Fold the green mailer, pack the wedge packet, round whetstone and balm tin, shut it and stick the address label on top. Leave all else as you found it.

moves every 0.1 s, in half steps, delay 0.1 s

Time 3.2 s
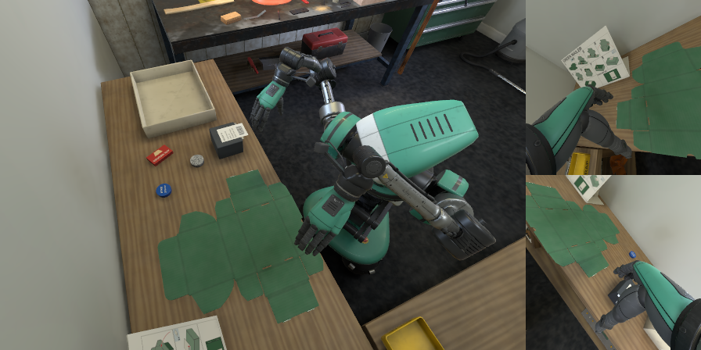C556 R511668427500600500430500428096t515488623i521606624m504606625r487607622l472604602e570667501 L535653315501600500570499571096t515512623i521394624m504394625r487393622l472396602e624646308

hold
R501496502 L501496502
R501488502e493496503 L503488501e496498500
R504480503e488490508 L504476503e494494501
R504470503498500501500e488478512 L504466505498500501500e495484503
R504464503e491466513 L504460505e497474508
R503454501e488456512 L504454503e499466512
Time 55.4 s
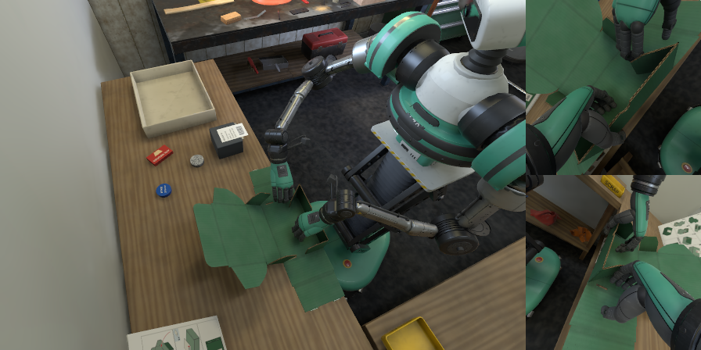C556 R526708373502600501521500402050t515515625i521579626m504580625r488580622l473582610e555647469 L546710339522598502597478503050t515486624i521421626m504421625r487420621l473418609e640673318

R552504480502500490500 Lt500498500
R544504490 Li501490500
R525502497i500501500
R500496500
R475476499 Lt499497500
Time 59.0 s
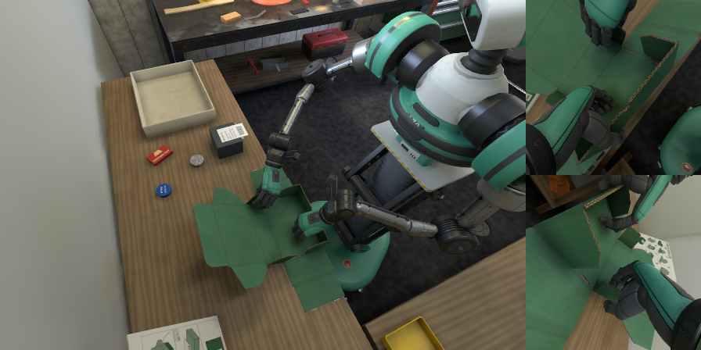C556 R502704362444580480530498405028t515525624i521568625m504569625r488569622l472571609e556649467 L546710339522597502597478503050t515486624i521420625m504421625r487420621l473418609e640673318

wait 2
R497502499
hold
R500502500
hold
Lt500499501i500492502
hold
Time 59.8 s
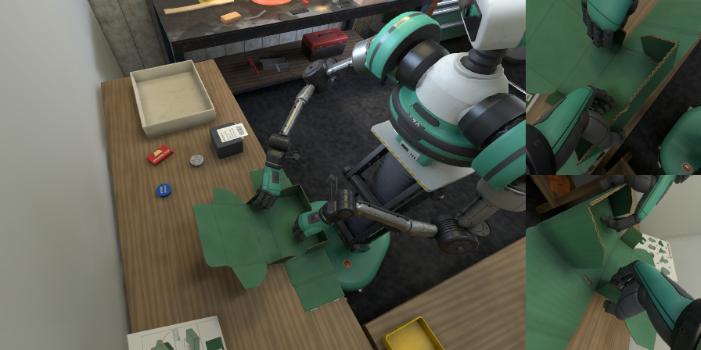C556 R502705362444580480530498405028t515525624i521568625m504569625r488569622l472571609e556649467 L546710339522597502597478503050t515486624i521421625m504421625r487420621l473418609e640673318

hold
Rt500505500i500496500m500495500r500494500l500495500 Lt500498500
hold
Rr500494500l500495500 Li501492500
Rt500504500i500496500m500495500r500494500l500494500
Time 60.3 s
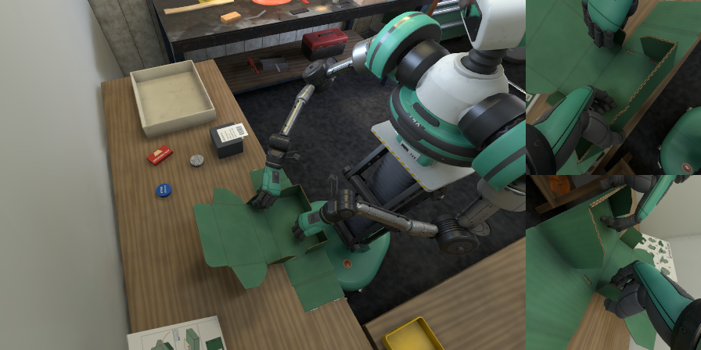C556 R502705362444580480530498405021t515529624i521565625m504565625r488564622l472566610e556649467 L546710339522598502598478503050t515486625i521421626m504421625r487420621l473418609e640673318

Rt500503500i500496500m500495500r500494500l500494500
Rt500504500i500496500r500494500l500494500
Rt500504500i500496500m500495500r500494500l500494500
Rt500504500i500496500m500495500r500494500l500494500
Rt500504500i500496500m500495500r500494500l501494500
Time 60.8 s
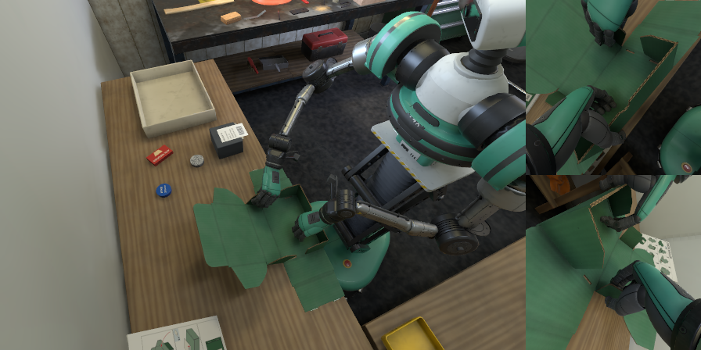C556 R502705362444580480530498405010t515534624i521560625m504558625r487556622l472558610e556649467 L546710339522597502597478503050t515486625i521420625m504421625r487420621l473418609e640673318

Rt500504500i500496500m500495500
Ri500496500m500495500r500499499
Rt500499500i500495500r500499499
Ri500495500m500499500
Rt501507498i500498499m500498499l500497500
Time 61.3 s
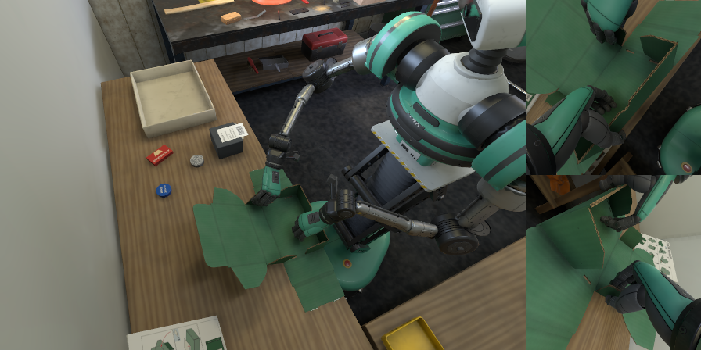C556 R502705362444580480530498405002t515535625i521553625m504552626r487552622l473553610e556649467 L546710339522597502597478503050t515486625i521420625m504421625r487420621l473418609e640673318

Rt502520493i499494497m500496498r501498499 Lt500498499
Rt503530487i499489494m501493496r501496498
Rt504531485i499487493m501491495r501495498
Rt504530486l501498499
Ri499488494
hold
Lt500499501
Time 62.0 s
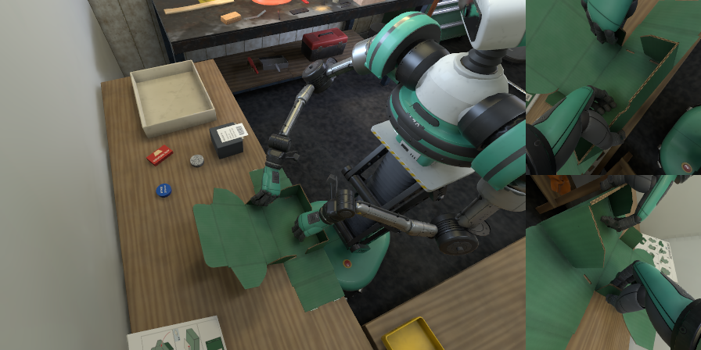C556 R502705362443580480531498405000t515539624i521551624m505552625r488552622l472550610e556649467 L546710339522597502597478503049t515485624i521421625m504421625r487420621l473418609e640673318

Lt500500501
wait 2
R503500501501502502500
R515500504502502510500 Lt500498500
R528500507506502517500
R536504510508504521500 Lt500497500
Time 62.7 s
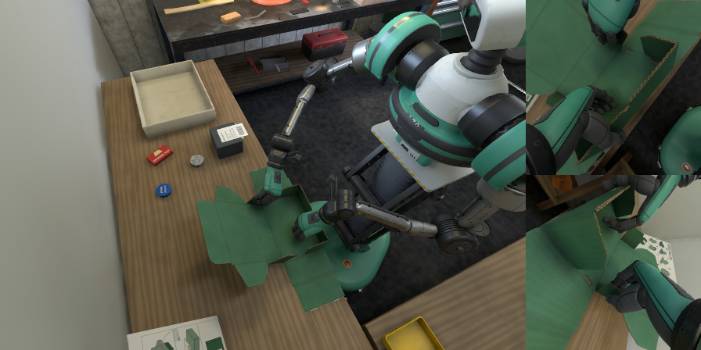C556 R503705363440578481530501405000t515539624i520551624m505552625r488552622l473550609e557650467 L546710339522597502597478503051t515487624i521421625m504421625r487420621l473418609e640673318

R538508511507504519500
R537512509503504516500
R532514507499502516500 Li500490501
R522516505495500522500
R514516502494498525500 Li500489502m500499501
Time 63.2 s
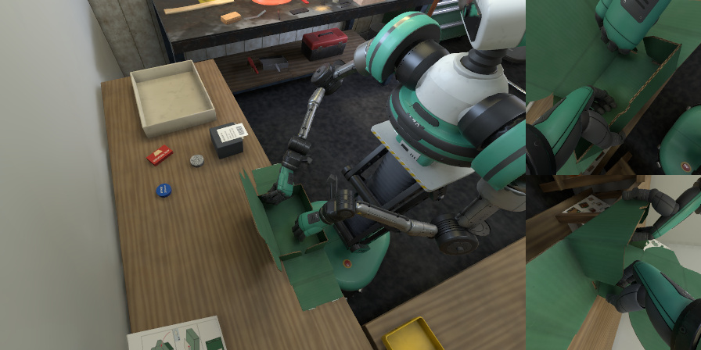C556 R510706365427566485527508404000t515540624i520552624m505551625r488550621l473549609e567655471 L546710339523597503597477502049t514486624i522423625m504421625r487420621l473418609e640673318

R509520500495498522500 Li500488502
R504524500496498515500
R501532502 Lt501498500
R498534501 Li500487500
R496530502
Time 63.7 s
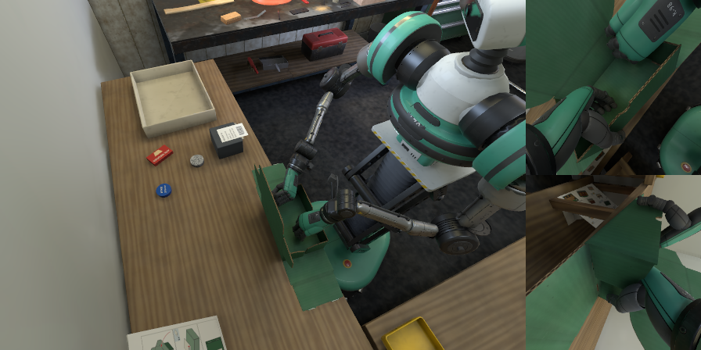C556 R512708365418553481527508404000t514540624i520553625m505551624r488549621l473549609e576659471 L547710339522598502597478503049t515485624i521422626m504420626r487420621l473418609e640673318

hold
R495528503502500499500
hold
Lt500500501i499487500
L509534496t500501500m500500499
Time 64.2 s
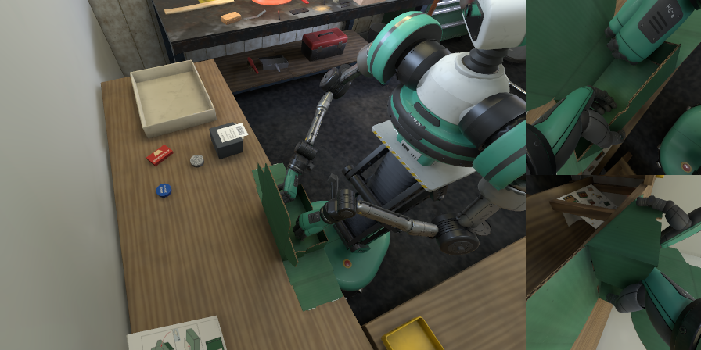C556 R512708365418555481527508404000t514540624i520554625m505551624r488548620l473549609e576659471 L547710339522597502597478503048t515484624i521421626m504421626r487420621l473418609e640673318

L507518492498506490500
L507500486496512497500
L513498485496500506500
R494526505 L522502490496482515500
L530506499498470519500i500507500m500500501
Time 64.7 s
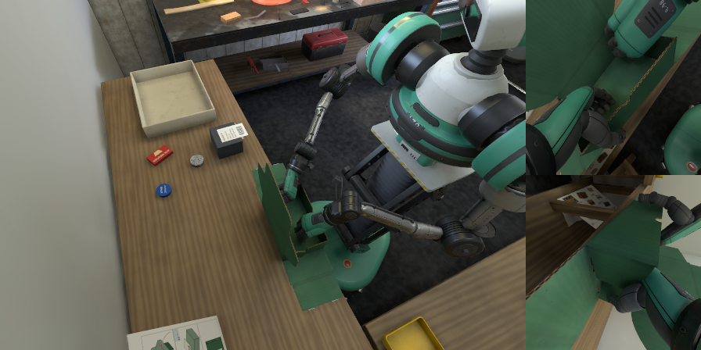C556 R512708364419555481527508404000t515541623i520554625m505551624r488548620l473549609e576659471 L549710337519598501598481501055t515485624i520409626m504421625r487420621l473418609e642672317

L532506502499468521500i501511500
R497520508503504501500 L530506503498478514500
R501512511 L529506506498490505500i500505499
R501508511 L522504509500494500500
R502504508499498503500 L512500512500492500500i500501500
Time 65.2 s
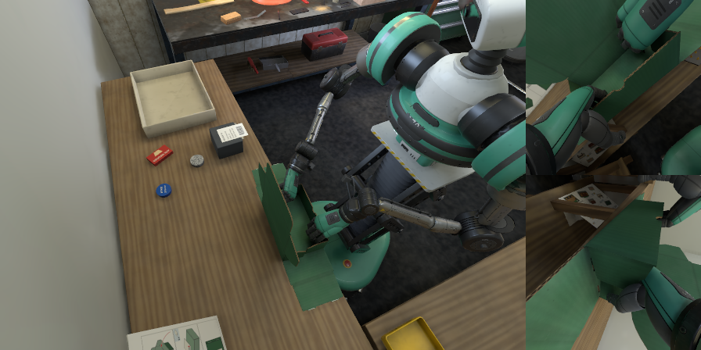C556 R512708366418555483526509404000t515541623i520554625m505551625r488549621l473549609e576660471 L556711338507600501598493520050t515485624i521420625m504421626r487420621l473418609e658672321

R500504504499494503500 L509500514500490500500
R499504503499492503500 L509500514500490500500
R496504500500490500500 L509500514500490500500
R496506500500490500500 L506500513500492500500
L504500509500494500500
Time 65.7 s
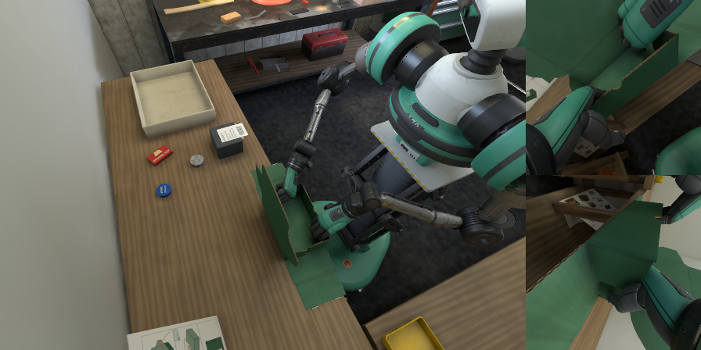C556 R512708366419555479530509405000t515541623i520554625m505552625r488550621l473549609e574657473 L558711341506600502596494527050t515485624i521420626m504421626r487420621l473418609e661672325

L499500503501498497500
R498506501 L483500497500510491500
L464498490502522486500
L452496487504528480500
L452496487506528480500e416502463
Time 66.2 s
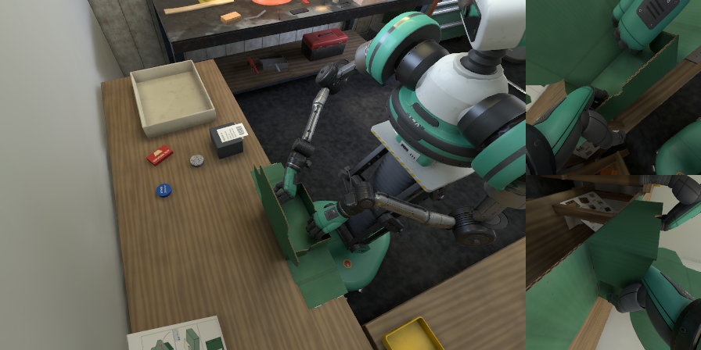C556 R512708365419555477533509406000t515541623i520554625m505552625r488550621l473549609e572656473 L555710341513599502597487521050t515485624i521421626m504421626r487420621l473418609e656673325

L463502493505522482500e429496458
L477512493502516486500e452492463
L492522497501508488500e474496483
L504532498502504490500i500497500m500499500
L508532498500500491500i500495500m500497500
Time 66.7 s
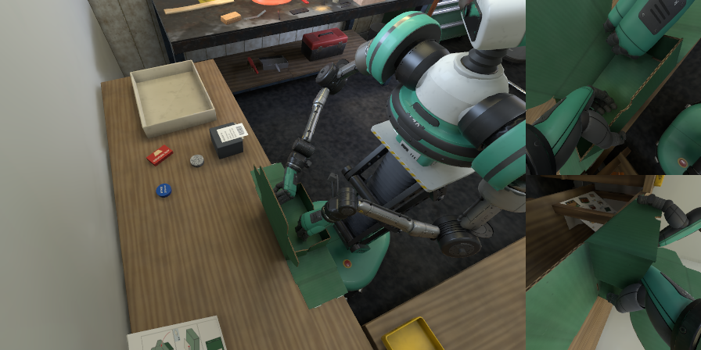C556 R512708365419554477533509406000t515541623i520554625m505552625r488550621l473549609e572655473 L549710339524597502597475506047t515486624i521425625m504423625r487420621l473418609e641672317

Li500493501
Li501492501m500495501
Rt503527487r501496498 L511530499i501491502m500494502
Li501490502m500493502
R499508503 Lt499498500i501489502
R502514504500504500500 Li501488502m500492502
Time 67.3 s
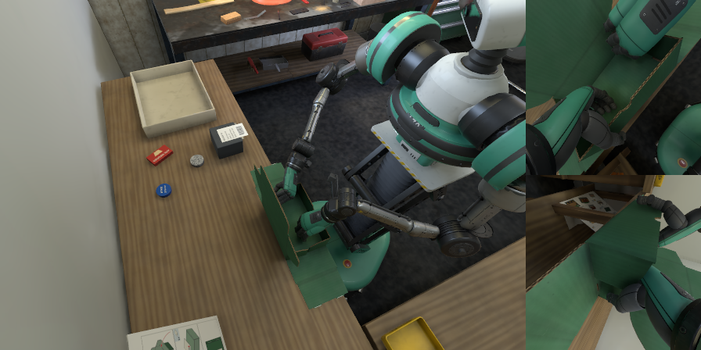C556 R512708365419554477533509406000t515541623i520554625m505552625r488550621l473549609e572656473 L548711339524597502597476506047t515487624i521426624m504424624r487420621l473418609e640672317

R503520505500506500500 Lt499497500i501487502
R506526508502508499500 Li501486502m500491502
R504528509502506499500 Li501485502
R502526510502504499500t504528486r500498499 Li501485502m500491502
R502526508 L506532499t500499500i501484502
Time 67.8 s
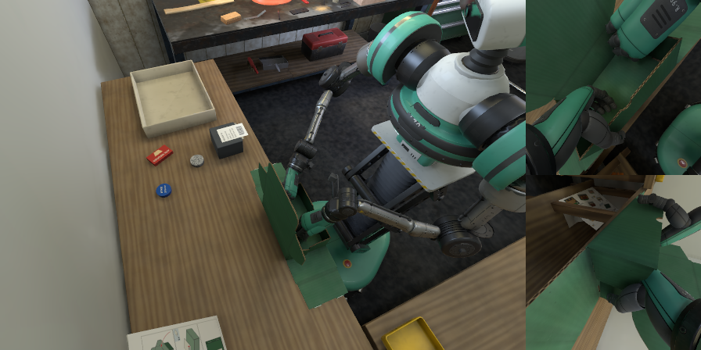C556 R512708366419554480529508405000t514541623i520554625m505552625r488549621l473549609e575658472 L549710339524597502597476506047t515485624i521425625m504422624r487420621l473418609e640672317

Li501483502m500491503
Li501482501
Li501481501
Li502480500m500491502
Lt500500501i502479500e493494472
Li502478500e486484442
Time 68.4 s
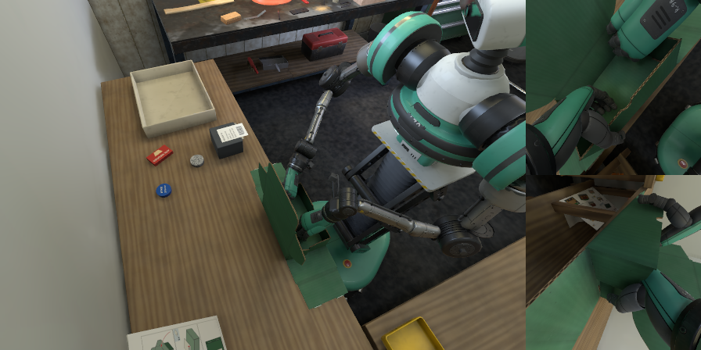C556 R512709366419555480529508405000t514541623i520554625m504552625r488550621l473549609e575658472 L549710339524597502597476506047t515485624i521425626m504421625r487420621l473418609e640672317

Li502478499e478474426
L504534498t501500500i502477499e475470428
Li502476499e473468433
L504534498i502476499
Lt500499499i502475499e492490484
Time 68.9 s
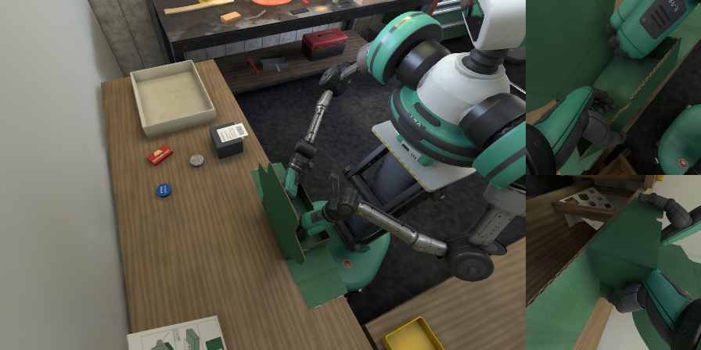C556 R512709366419555480529508405000t514541623i520554625m504552625r488550621l473549609e575658472 L549710339524597502597476505049t515486625i521425625m504421625r487420621l473418609e635666300

Li502474498m499491502
Li502473498
hold
Lt499500500i502473498
L503514496499500498500i502473498
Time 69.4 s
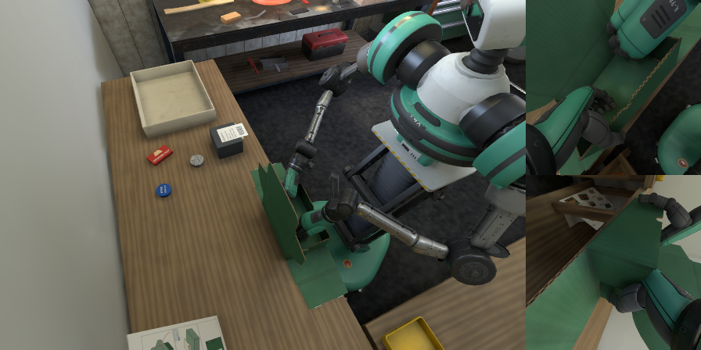C556 R512709366419555480529508405000t514541623i520554625m504552625r488550621l473549609e575658472 L549710339524597502597476505049t516485624i521422625m504421625r487420621l473418609e634664298

L500482496498504510500
L492448493499504521500
L487418495499506529500i500503501m500502500
L499418483498502532500i498519502m500507498
L514434464497494535500t500499500i498522502m500508498
